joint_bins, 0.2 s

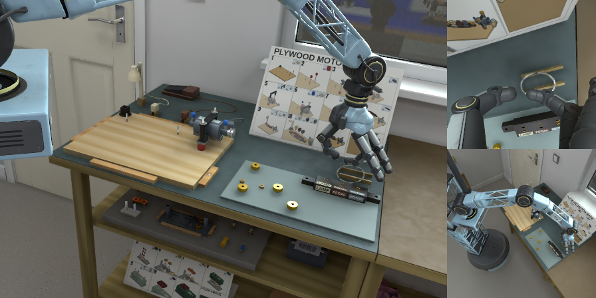R joints -12 70 -12 59 14 52 58, 926 90 33, 0 0 -100, 51 -86 0, 16, tips 0 -21 158, 30 125 157, 0 19 160, -30 125 157. Torso joints 600. Base. Camera 206 -774 615, 33 81 -48, 94 -33 8

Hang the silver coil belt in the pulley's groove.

128 130 128 128 128 127 128 26 128 128 128 128 128 128 128 128 128 128 128 128 128 128 128 128
